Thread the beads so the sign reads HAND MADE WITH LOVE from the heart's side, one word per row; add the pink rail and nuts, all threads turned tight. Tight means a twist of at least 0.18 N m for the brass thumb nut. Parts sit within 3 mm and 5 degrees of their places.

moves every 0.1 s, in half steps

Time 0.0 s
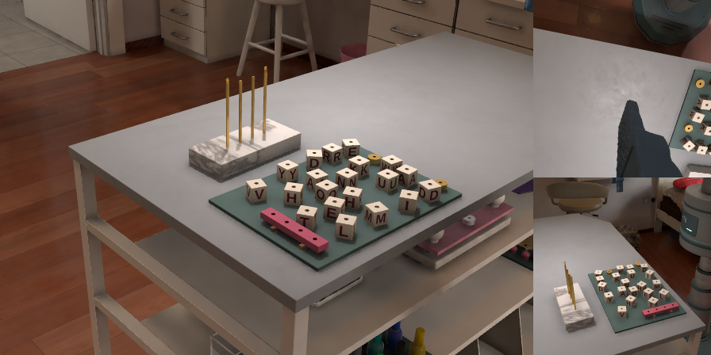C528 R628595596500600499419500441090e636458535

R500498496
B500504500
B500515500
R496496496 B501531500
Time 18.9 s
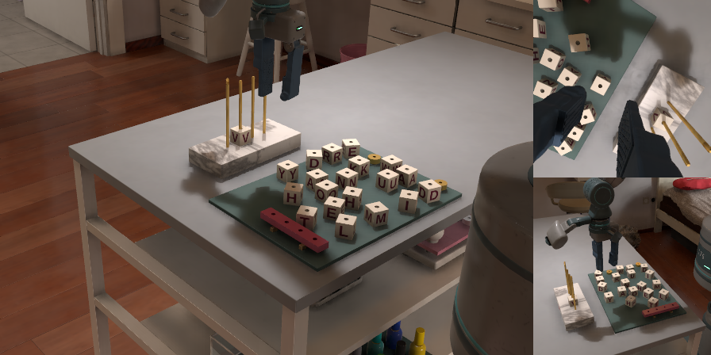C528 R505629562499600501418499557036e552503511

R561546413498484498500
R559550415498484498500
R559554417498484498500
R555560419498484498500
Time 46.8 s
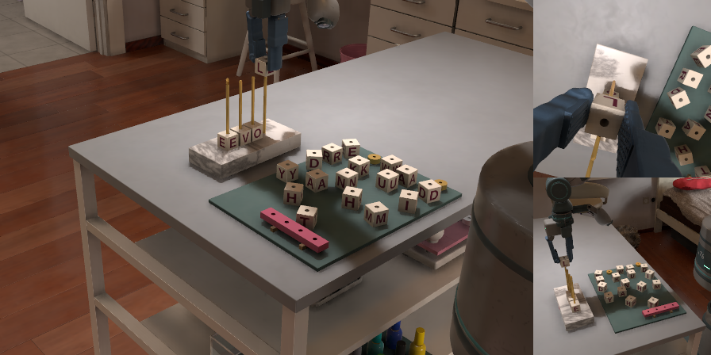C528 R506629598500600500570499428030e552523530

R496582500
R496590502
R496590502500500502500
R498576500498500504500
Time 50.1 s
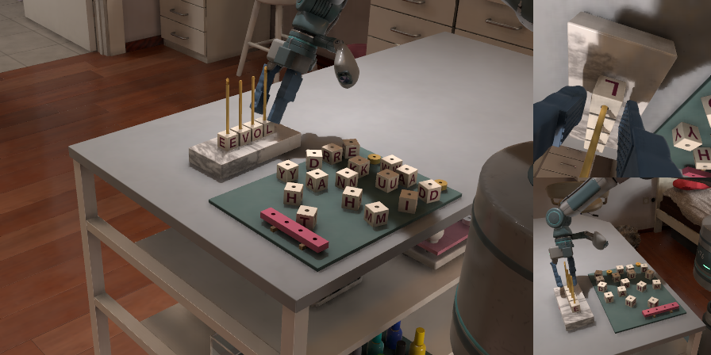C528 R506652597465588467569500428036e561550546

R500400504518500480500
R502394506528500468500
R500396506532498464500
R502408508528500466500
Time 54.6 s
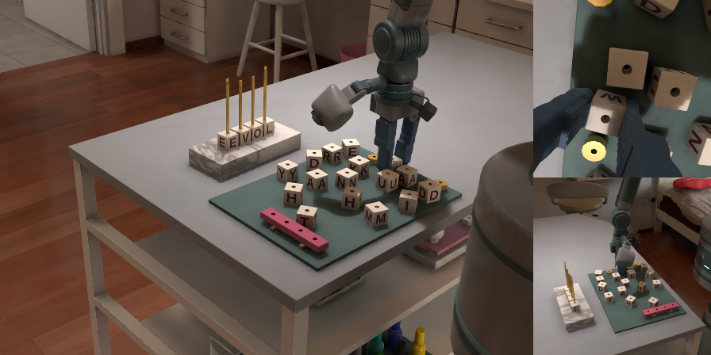C528 R561666569500600500418500443029e573514535

R488424506500506500500
R478414510500512498500
R464412520498522498500
R450418527498530500500
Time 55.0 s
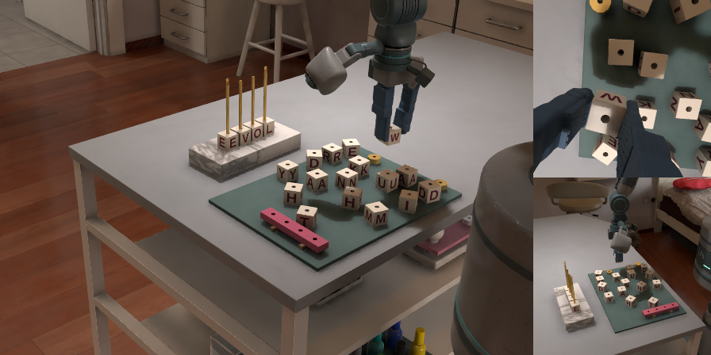C528 R558648570500600500413500450029e574503527

R436428537498540500500
R426436541500546500500
R415446547500552500500
R411456549500556500500
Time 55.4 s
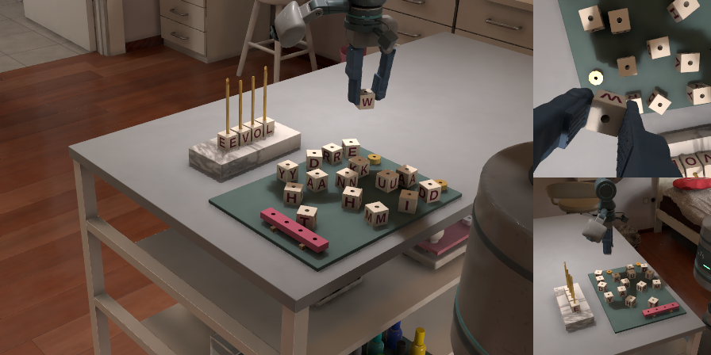C528 R544634578500600500402500480029e570501522

R409464551500558500500
R407470551502558502500
R407470553502558502500
R407472553502558502500
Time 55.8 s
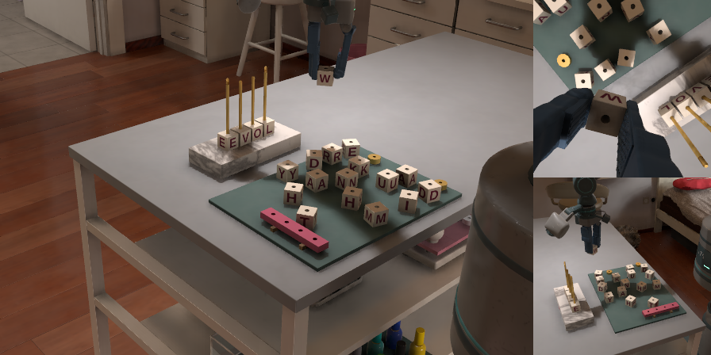C528 R525626589501600499402501522029e562507525

R405472553502560500500
R407476551502558500500
R417482547502552502500
R430490539502544502500
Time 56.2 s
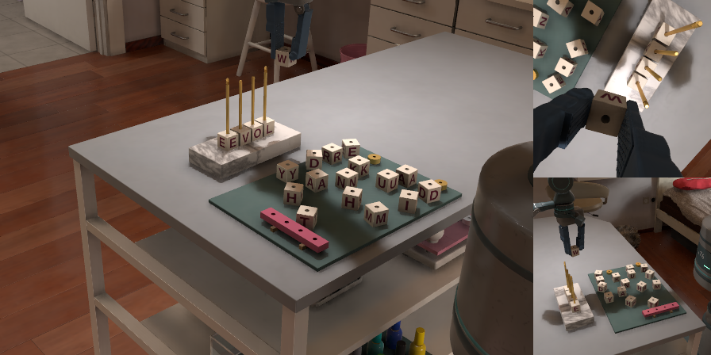C528 R507621598501600499419501559029e554519529

R450500529502532502500
R466508520500520500500
R482510510
hold
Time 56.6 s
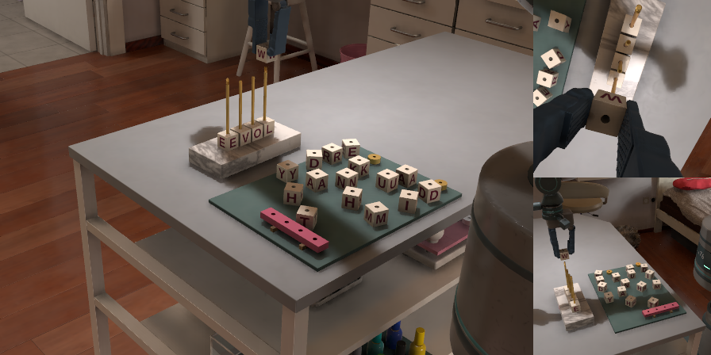C528 R500621602500600499430501572029e550528531

hold
hold
R496514504
R496526504
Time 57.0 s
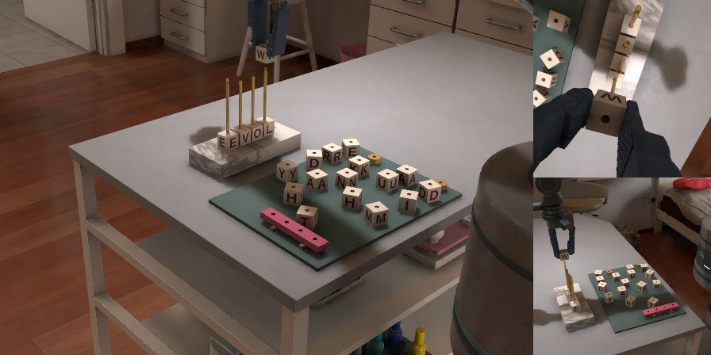C528 R500621602500600500430500572029e550528531

R496538502
R496542500
R496558500
R496574502
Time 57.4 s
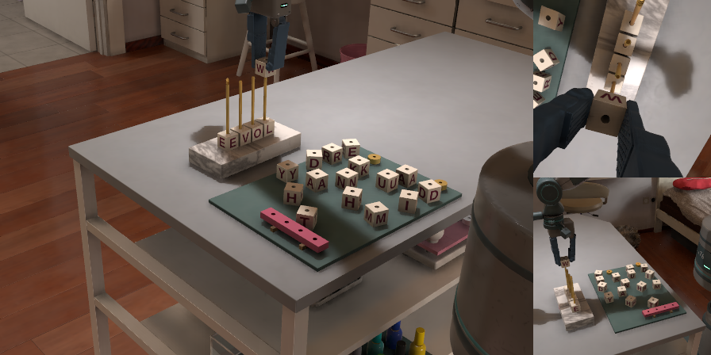C528 R500630602500600500430500572029e549532532

R498588502
R498586502
R498576502
R496562500
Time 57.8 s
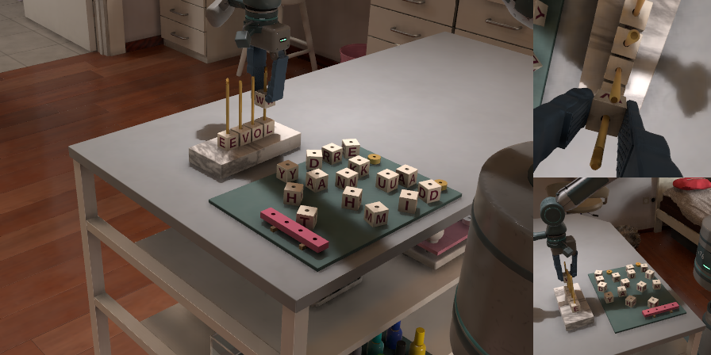C528 R500646603500600499430501572029e547541535

R496546500
R496532500
hold
hold
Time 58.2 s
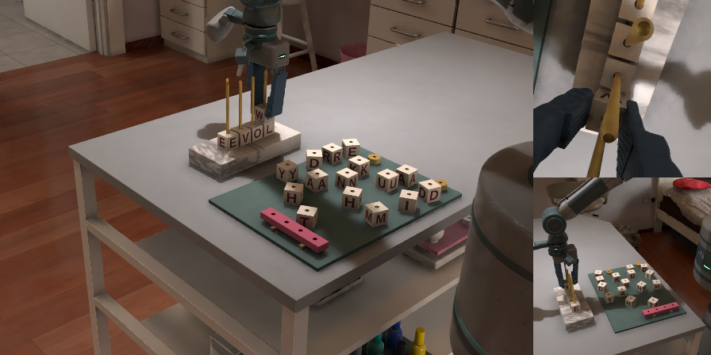C528 R500653602500600500430501572029e547545536

hold
R498506502500500500510
R498506502500500500507
hold
hold
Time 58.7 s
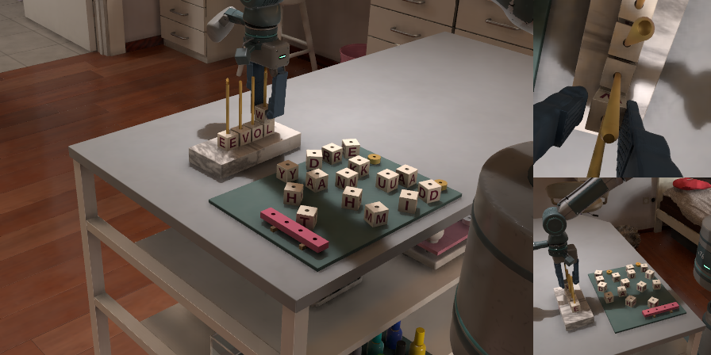C528 R500653602500600500430500572036e547545536

hold
R496502500
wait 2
R496492502
R494478504
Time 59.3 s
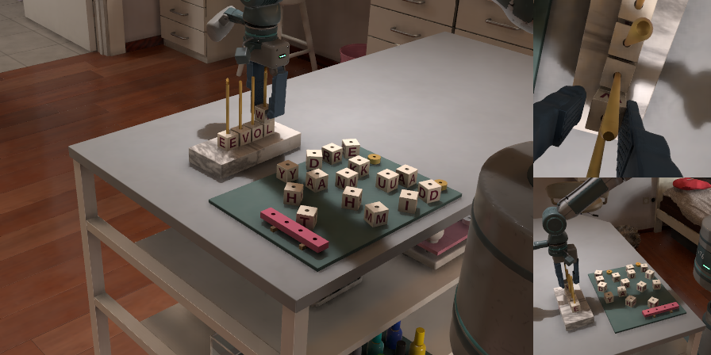C528 R500652602500600500430500572036e547544536

R494448504
R494422504
R496402502
R496402502
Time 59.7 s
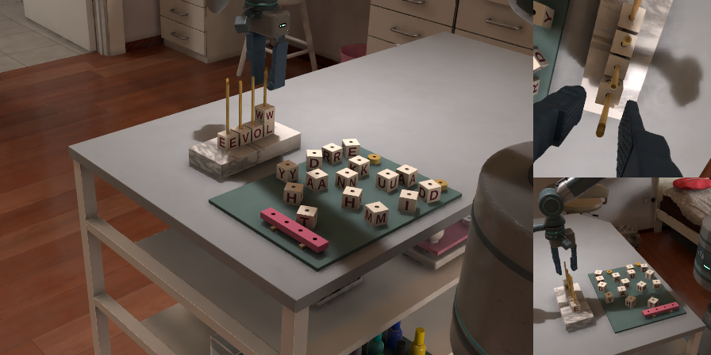C528 R500635603500600500430500572036e548536534

R498418500
R500440498
R510464488500498500500
R522478474500494500500
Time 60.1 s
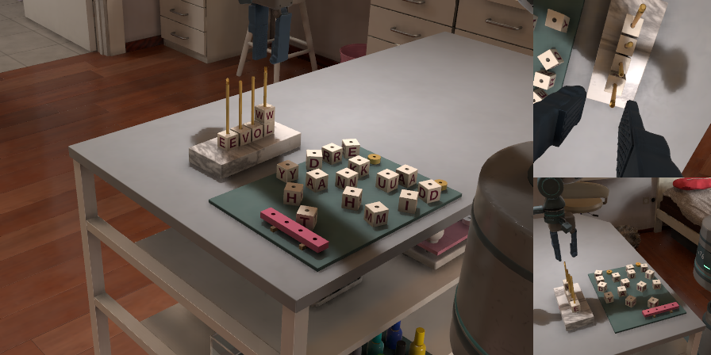C528 R501623601500600500430499571036e550527531

R545492450500488498500
R561504433500484498500
R571518421498484500500
R575526419498484500500
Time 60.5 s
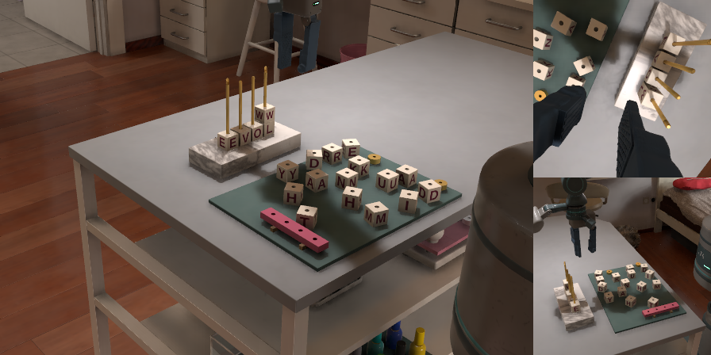C528 R515624587499600501422499563036e557511524

R575532417498482498500
R575534417498482498500
R575534417498482498500
R577534419498482498500
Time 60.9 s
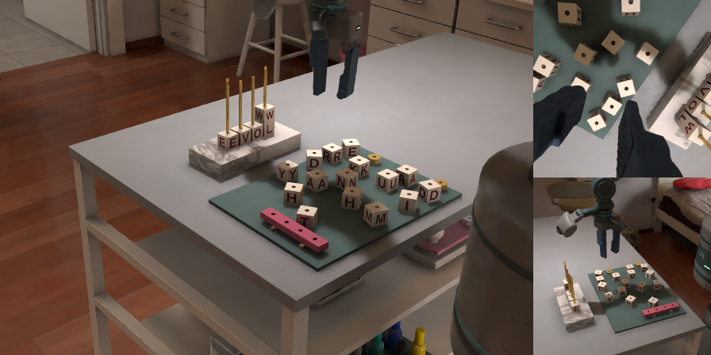C528 R531630570499600501415499552036e564499517

R575536419498482498500
R573540419498482498500
R573544419498484498500
R573548421498484498500
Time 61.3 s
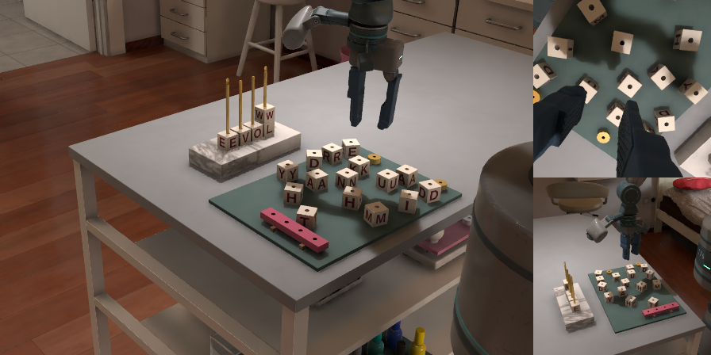C528 R547638554499600500409499541036e569494513

R569552423500484498500
R565560427500484498500
R555566439498488498500
R543568452498490498500
